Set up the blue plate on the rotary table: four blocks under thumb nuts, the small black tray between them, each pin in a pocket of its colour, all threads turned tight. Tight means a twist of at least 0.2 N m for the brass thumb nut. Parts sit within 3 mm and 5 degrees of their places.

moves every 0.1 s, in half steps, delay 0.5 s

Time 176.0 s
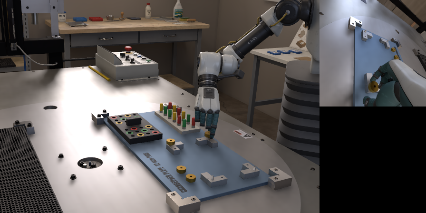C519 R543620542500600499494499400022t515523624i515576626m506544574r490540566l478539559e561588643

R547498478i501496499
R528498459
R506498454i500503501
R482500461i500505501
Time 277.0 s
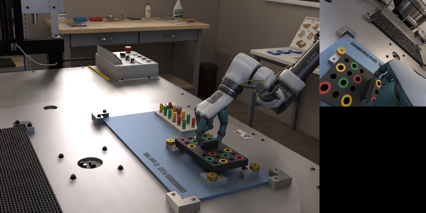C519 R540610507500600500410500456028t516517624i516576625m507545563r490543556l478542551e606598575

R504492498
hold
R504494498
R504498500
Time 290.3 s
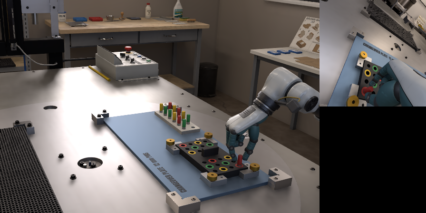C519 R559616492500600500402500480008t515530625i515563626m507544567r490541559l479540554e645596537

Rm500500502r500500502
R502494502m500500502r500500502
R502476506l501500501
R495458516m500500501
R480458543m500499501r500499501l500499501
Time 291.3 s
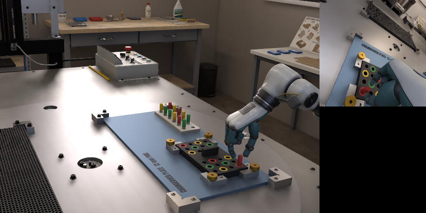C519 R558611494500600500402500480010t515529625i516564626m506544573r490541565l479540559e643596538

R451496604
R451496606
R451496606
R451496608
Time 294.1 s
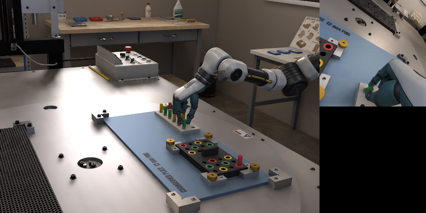C519 R526617559500600500402500480001t515535625i516558626m506544574r490540566l479539560e622588594

R511422479m500500497r500500497l500500498
R522426453
R534452420m500500497r500501497l500501498
R543480394
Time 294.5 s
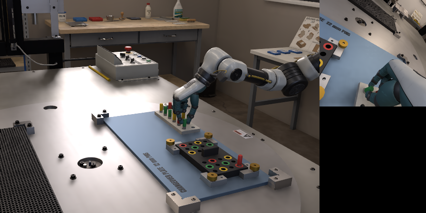C519 R525616559500600500402500480000t515535624i516557626m506544570r490540562l479539556e621588594

R546492384m500500497l500501498
R548496384
R548496384m500501498r500501499l500501499
R548496386
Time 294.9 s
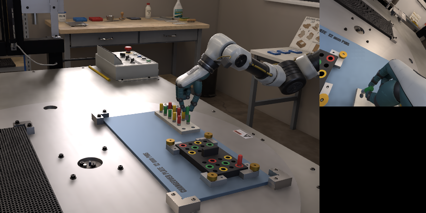C519 R529603551500600500402500480000t515535624i516557626m507544567r490540558l479539553e619587588

R548496386
R548498386r499502499l500501500
R548496384
R541506398
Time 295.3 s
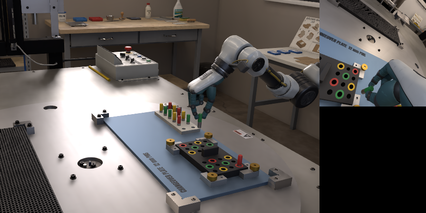C519 R537603528500600500402500480000t515535624i516557626m507544564r490541557l478541551e624592566

R534522420
R522536449
R511538477
R504528496
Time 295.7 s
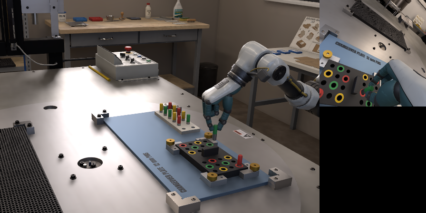C519 R546603506500600500402500480001t515535624i516557626m507545563r490543556l478542551e631592546

hold
hold
R504496498
hold
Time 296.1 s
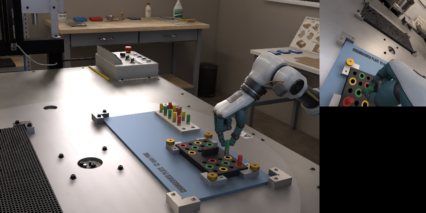C519 R550609495500600500402500480001t515535624i516557626m507545563r490543556l478542551e637591538

hold
hold
hold
R502498500
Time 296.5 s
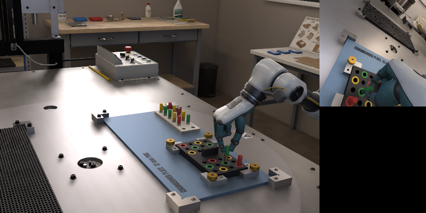C519 R550611495500600500402500480001t515535624i516557626m507545563r490543556l478542551e637592539

R502500500
R502504500
R502506500
R504508500
R504508500
R504508500
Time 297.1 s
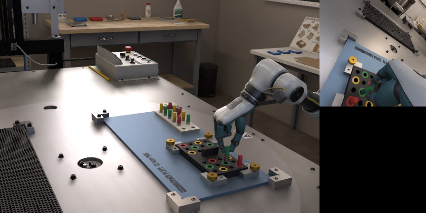C519 R550612495500600500402500480001t515535624i516557626m507545563r490543556l478542551e637592539

R502508500
R502508500
R502506500t502511496
hold
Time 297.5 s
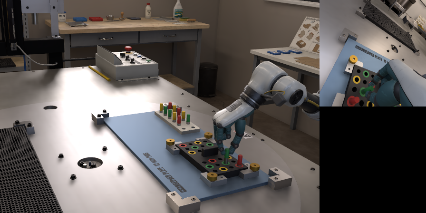C519 R550614495500600500402500480001t515535624i516557626m507545563r490543556l478542551e638593539

hold
hold
Rt501508498i501492497
Rt500503499i500497499
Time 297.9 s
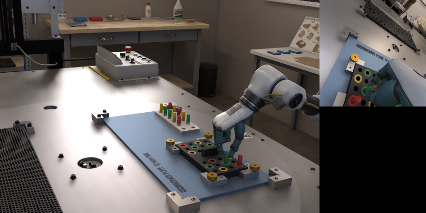C519 R550616495500600500402500480001t515535624i516557626m507545563r490543556l478542551e638593540

Rt500499500i500501500
Rt500497500i500503500
Rt500495500i500505500
Rt500495500i499506500m500498503r500498504l501498503
Rt500497500i499504500m500498505r500499504l500499503
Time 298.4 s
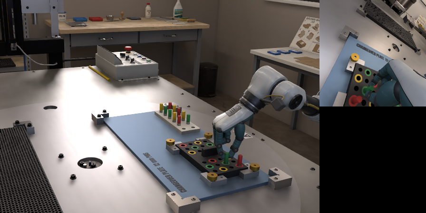C519 R550616495500600500402500480001t515535624i516557625m507545563r490543556l478542551e638594540

Rm500499508r500498507l500498505
Rl500499503
Rm500500503r500500503l500500503
R504494500m500500502r500500502l501500502
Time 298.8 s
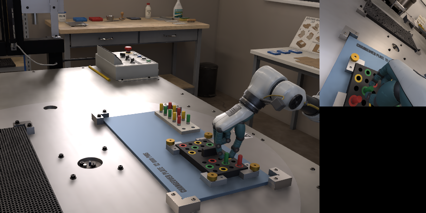C519 R550616495500600500402500480007t515531624i516562625m507545563r490543556l478542551e638594540

R502476504m500500502r500500502
R499458514l501500501
R490456550m499501502r500500501l500500501
R480470585r500500501
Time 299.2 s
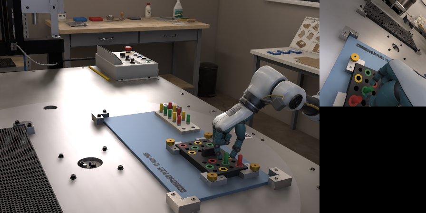C519 R550616495500600500402500480010t515529624i515565626m507543571r490540563l478540557e638594540

R473486611
R470494617
R470496619
R472496617
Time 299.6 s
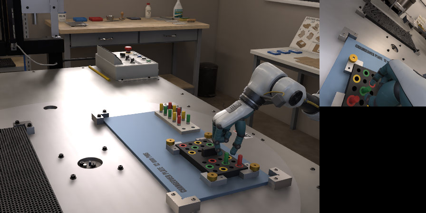C519 R550612496500600500402500480010t515529624i515565626m507543573r490540565l479540558e636593541

R472494617
R472496619
R470496619
R470496617
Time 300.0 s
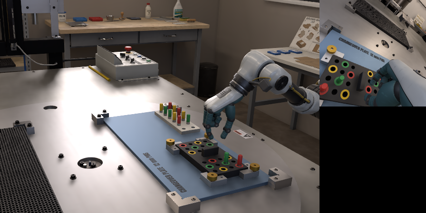C519 R544610517500600500402500480010t515529624i515565626m506544574r490540566l478540559e630596560

R470494617
R473496613
R477498595
R484504573
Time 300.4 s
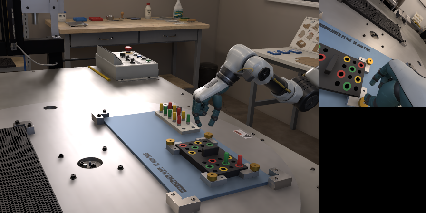C519 R538609540500600500402500480010t515529624i515565626m506544574r490540566l478540559e625594584

R492514542
R497526520
R502532504
R502532498
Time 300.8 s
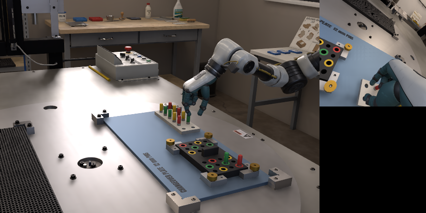C519 R532609560500600500402500480010t515529624i515565626m506544574r490540566l478540559e623586603

R502520498
hold
hold
hold
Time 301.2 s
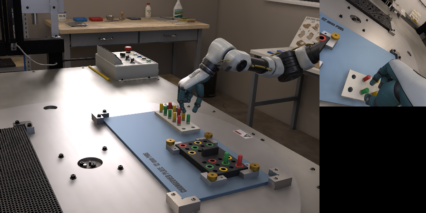C519 R530613570500600500402500480010t515529624i515565626m506544574r490540566l478540559e624582612

Rt500504500i501495500
hold
Rt500504500i500494500
Rt500504500i500495500
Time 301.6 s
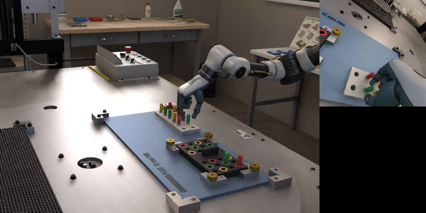C519 R530617570500600500402500480010t515529624i515565626m506544574r490540566l478540559e625583612

Rt500504500i500494500
Rt499500500i500498499
Rt500504499i501494498m500500499r500500499
Rt501509497i502491496m500500497r500500497l501500498
R502494500t502512496i502489496
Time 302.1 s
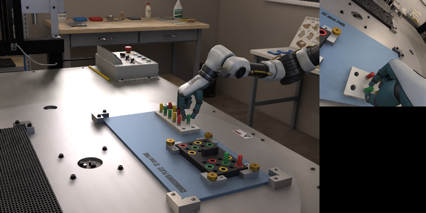C519 R530617570500600500402500480003t515533624i516559626m506544574r490540566l478540559e625583612

R502478498m500500497r500500497l501501497
R502456496t501511496m500500497r500500497
R505430484i502489496m500500497l500500498
R506418466t501511497m500500497r500500497l500500498
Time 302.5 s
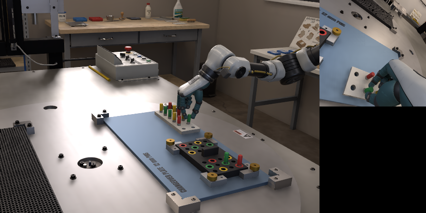C519 R530617570500600500402500480002t515533625i516557626m506544574r490540565l478540559e625583612

R509438430
R513468399i501489496m501500497r500501497l500501498
R516490377
R514494373m500500497r500501498l500501498
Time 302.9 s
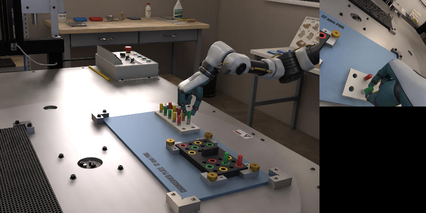C519 R530611570500600500402500480001t515535624i516556625m506544569r490540561l479540555e623581612

R516496373
R516498375m500501498r500501498l500501498
R518496377
R518496379
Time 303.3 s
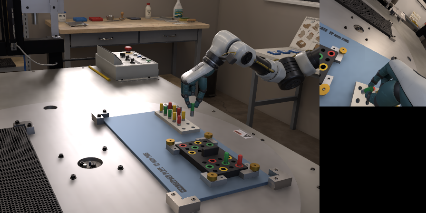C519 R532603553500600500402500480001t515535624i516556625m507544566r490541558l478541553e620587593

R516496377
R516496377
R516496375
R516498381
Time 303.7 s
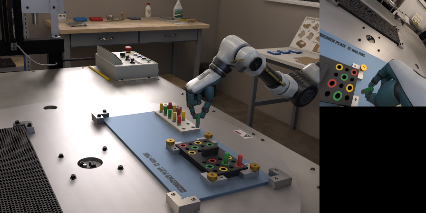C519 R534603528501600500402501480001t515535624i516556625m507545564r490542556l478542551e622590565

R515514403
R512530426
R508538462
R503532486
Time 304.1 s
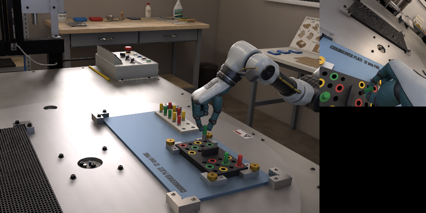C519 R537603508501600500402501480001t515535624i516556625m507545563r490542556l478542550e625587549

R502520500
R504508500
hold
hold
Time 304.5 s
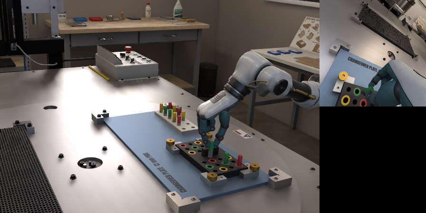C519 R539608489501600500402501480001t515535624i516556625m507545563r490542556l478542550e629581534

hold
hold
hold
hold
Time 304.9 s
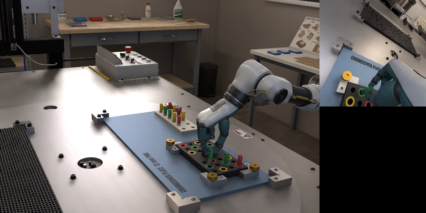C519 R538611489500600500402500480001t515535624i516556625m507545563r490542556l478542550e629581534

R502500500
R502506500
R504508500
R504508500
R504508498
R504510498
R504508500
